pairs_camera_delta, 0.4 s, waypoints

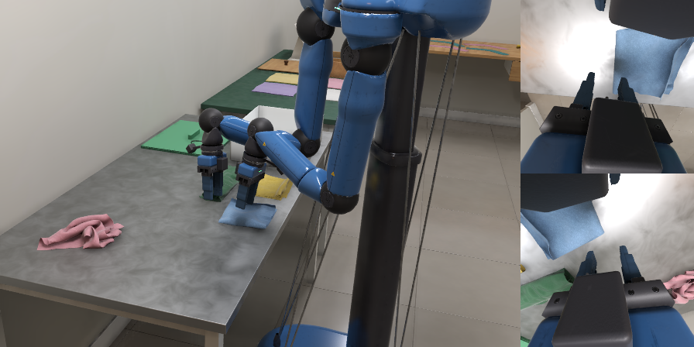R -144 62 1716, 1 98 21, -45 19 -87, 45. L -45 85 1671, -21 93 31, 43 -20 88, 45. Base. Camera 1612, 4 -92 -38

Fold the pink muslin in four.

R: position x=+0 y=+0 z=+0 | L: position x=+0 y=+0 z=+0 | base forward=+55 left=+63 turn_left=-1.5
